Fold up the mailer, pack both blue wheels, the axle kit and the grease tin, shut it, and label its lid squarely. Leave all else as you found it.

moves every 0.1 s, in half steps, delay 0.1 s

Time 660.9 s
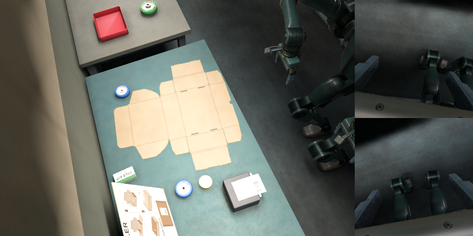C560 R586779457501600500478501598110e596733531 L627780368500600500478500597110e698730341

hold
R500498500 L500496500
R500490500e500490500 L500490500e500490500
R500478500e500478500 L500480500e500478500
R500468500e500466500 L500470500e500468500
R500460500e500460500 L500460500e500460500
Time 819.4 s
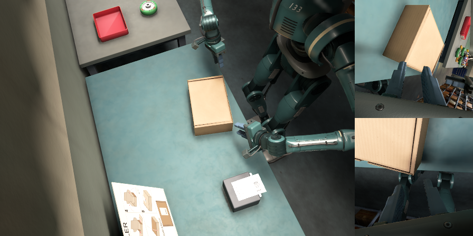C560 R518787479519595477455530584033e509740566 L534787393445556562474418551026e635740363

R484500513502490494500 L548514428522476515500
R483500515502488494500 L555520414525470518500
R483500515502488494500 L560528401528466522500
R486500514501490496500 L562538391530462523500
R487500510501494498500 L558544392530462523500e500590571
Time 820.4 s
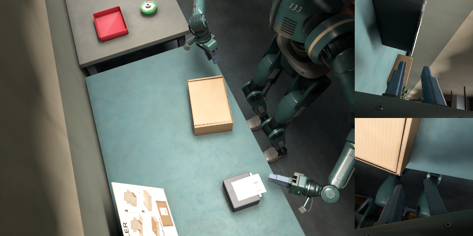C560 R512786484528595483445530578033e509738568 L561803347406507532492400499026e646767388

L500506496502498501500
hold
L497500501
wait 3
R502500501
hold
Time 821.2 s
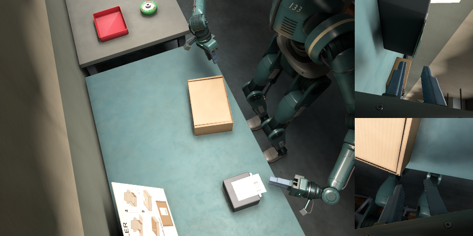C560 R512786484527595483446530578033e509737568 L561805345405506531493400498026e644768388

hold
hold
L475502492
L452502485500500500488
L448502484
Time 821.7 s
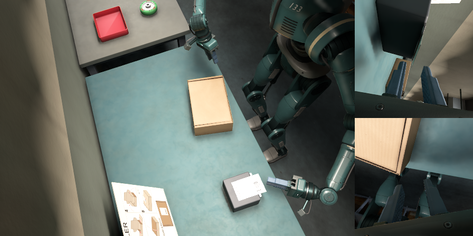C560 R513786484527595483446530578033e509737568 L557805345405505531493400498025e642769388

L460502486
L478500491
L493500497
hold
L502500501500500500486
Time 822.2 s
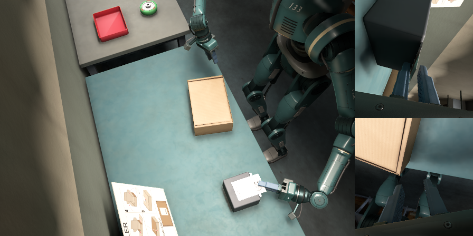C560 R513786484527595483446530578033e509737568 L550805342405506531493400498014e634769385

hold
L500500500
hold
hold
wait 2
L500504500501500498500
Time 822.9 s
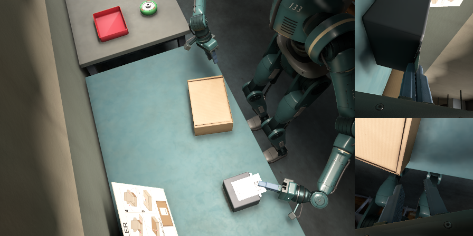C560 R513786484527595483446530578033e509737568 L550805342405505531494400498000e634769385

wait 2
R486498486502502505500 L502484501
R472496472506504513500e484488466 L503462503
R469494469507506516500e481484460 L506436513501500496500
R472494472506506513500 L504424527502500494500
R472494472506504513500 L493428551501502496500e564472512
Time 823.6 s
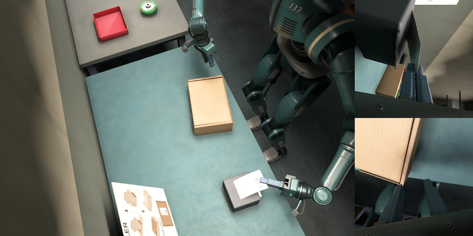C560 R507785478518597486446522581033e506735560 L551793345405508531491400497000e645766386

R471496471507504516500 L478440573501504496500
R469496469507506516500 L461456592501504496500
R471494469507506516500 L449468607501504498500
R471494471507504516500 L446474616500506500500e513500511
R474496473506504513500 L446476616500506500500e506496500
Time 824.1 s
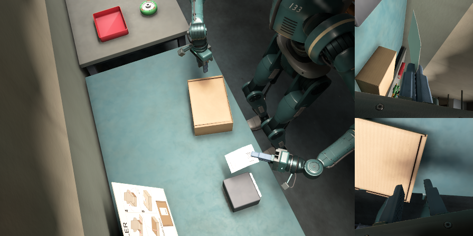C560 R500784471505600492448510585033e503733551 L541782367406511534488401496000e654763390

R479496477505504510500 L448482615501506498500
R481496482505504510500 L449484618501508498500
R484496485503502510500 L450488620501508498500
R487498489502502507500 L455494620501508498500e471496471
R493498491 L459502621501508498500
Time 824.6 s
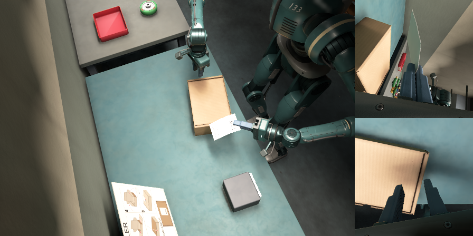C560 R494783466495600496450501586033e502731543 L528778399409512539486401496000e652763388

R494498493501500503500 L464510619499508497500
R497500497501500503500 L472514605499508497500
L479518586499506497500
R500500500 L481520581501506498500
L484522580501508498500e424484459
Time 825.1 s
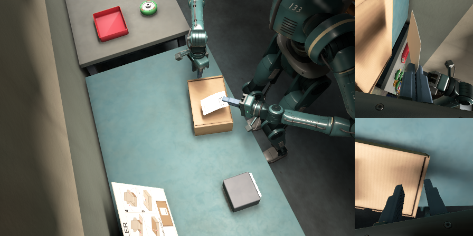C560 R493783464494600497450500587033e502730541 L519781428411513545484401497000e639762379

L486526578499506497500e418488468
L490526565499506497500e433500484
L494522549e456508498
L497512529e476506501
Le491502501
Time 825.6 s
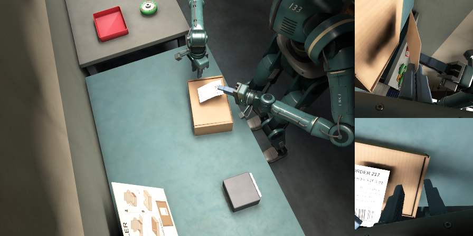C560 R493783464494600497450500587033e502730541 L516786446414514549483402497000e621762373

L499502502
hold
hold
R503506482 L500512500
R505514455 L498532499
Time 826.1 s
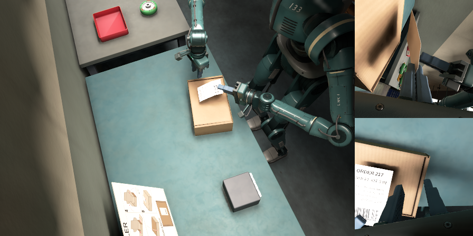C560 R493783463494600496450500587033e502731540 L516787446414514549483402498000e621763374

R508522436 L498542499
R509526435 L500538500
R507528445 L500532500
R504528457 L501528498
R502524467 L501520498
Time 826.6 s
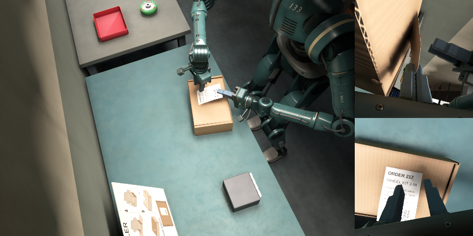C560 R495790449494600497450500587033e504733526 L516797446414514549482402497000e631774389

R502518477 L499512497
R502524490 L498506499
R501542496e506512496
R500546500
R500536500
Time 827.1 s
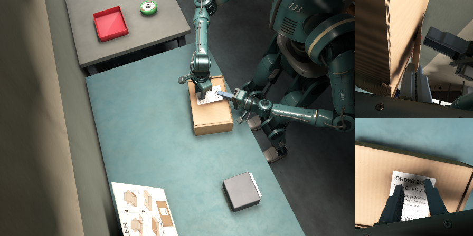C560 R495799445494600497450500587033e507737521 L516799446414514549482402497000e634778396

R500524500
R500516500
R500514500
hold
hold
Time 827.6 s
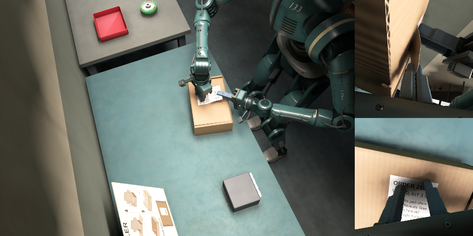C560 R495802444494600496450500587033e507739520 L516799446414514549482402498000e634778396

L503496499500502500511
L503494499
L511494500
L521496502
L537496504
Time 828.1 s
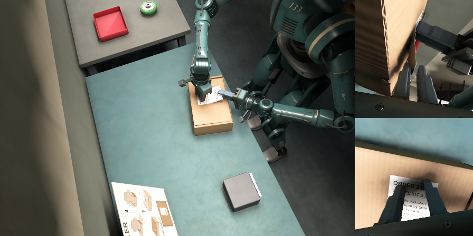C560 R495802444494600496450500587033e508739520 L519798446414514549482402498011e636777395

R500510500 L552492503
R500496500 L562484505
R506482500 L560478506
R535476503 L537482504
R564486508
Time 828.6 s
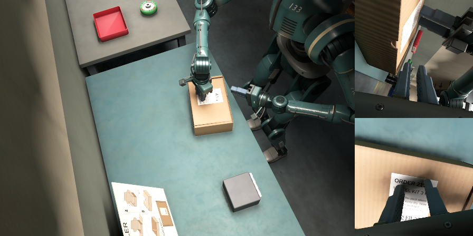C560 R497799444494600497450500587033e507738521 L533794448414515550482402498011e648772397

R547506506
R516520502
R502520501
R500516500
R500508500
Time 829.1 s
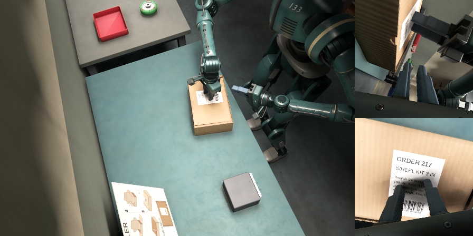C560 R505802446494600497450500587033e508740522 L533794448414514550482402498011e650771397

hold
R500492500
R506480500
R535478503e495490502
R562488507e499498504
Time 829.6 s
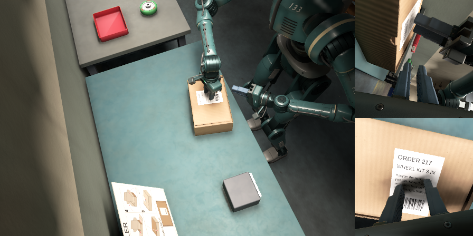C560 R508799446494600497450500587033e507739522 L533794448414514549482402498011e650771397

R547506506e502506501
R519520501
R503522499
R500516500
hold
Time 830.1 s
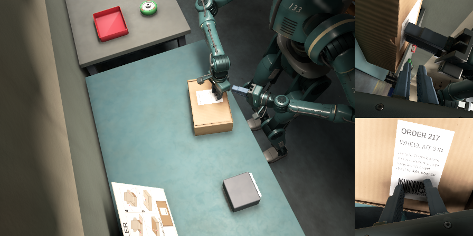C560 R514802446494600497450500587033e508741522 L533794447414514549482402498011e650771397

R500504500
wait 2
R499486502 L512502496502508501522
R499464504 L524504492502518501500
R495440513501500498500 L525502491502520501500
R491428529503500493500 L518500492502516501500
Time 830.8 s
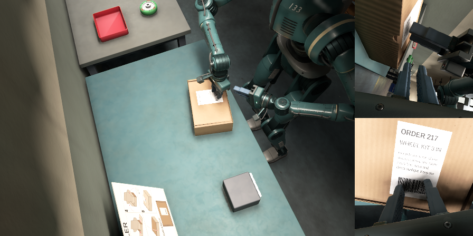C560 R514799447494600497450500587033e507740523 L536794447418514555482402498011e652771400

R481430553507498488500 L516502493500512500500
R474436576510496485500 L516502493500512500500
R471446594514496482500e483468571 L515500495503512499500
R467450605515496478500e486468578 L515500495503512499500
R469458600515496478500e492472570 L512502496500510500500
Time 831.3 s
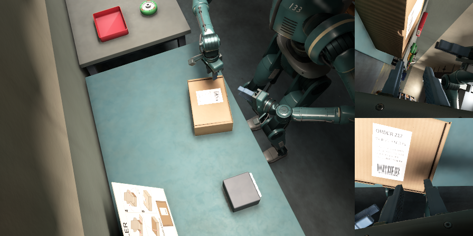C560 R509781463505600503448500585033e502732536 L540794445425513565482402499033e653769398

R474464587514498482500e494462560 L510502495500508500500
R482474562510498487500e496464543 L508500497500506500500
R487484538506498491500 L505500498
R493494519504500495500
hold
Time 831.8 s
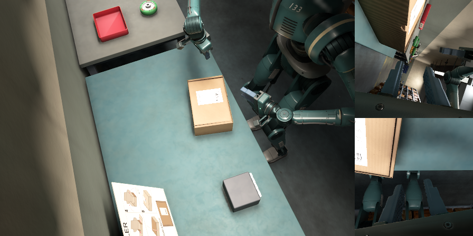C560 R503772483519597513446500584033e501724550 L543795444430513570482402500033e653768396

hold
hold
hold
hold
hold
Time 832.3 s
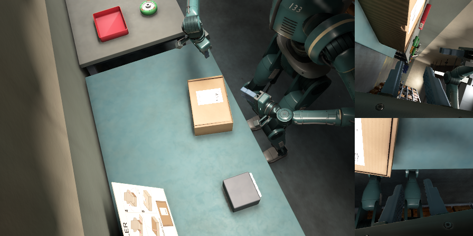C560 R503772483520597513446500584033e501724550 L543795444430513570482402500033e653768396

hold
hold
hold
hold
hold
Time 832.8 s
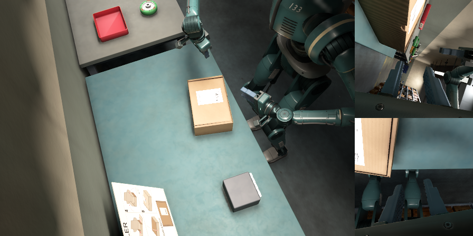C560 R503772483520597513446500584033e501724550 L543795444430513570482402500033e653768396

done
